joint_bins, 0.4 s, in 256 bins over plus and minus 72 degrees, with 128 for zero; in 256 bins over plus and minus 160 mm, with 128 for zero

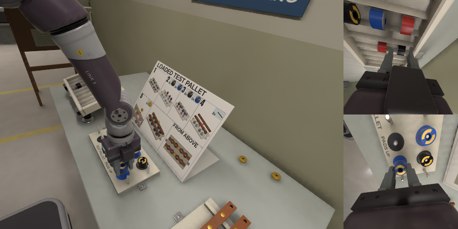R joints 20 55 18 84 1 23 69, 466 -334 59, 0 0 -100, 100 0 0, 32. L joints 6 43 29 74 50 30 39, 567 152 145, 25 -36 -90, 96 0 27, 40. Torso joints 853. Base. Camera 343 -669 514, 54 62 -57, 80 -59 11

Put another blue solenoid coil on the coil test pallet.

128 129 128 128 128 128 128 60 127 130 128 127 129 127 128 109 128 128 128 128
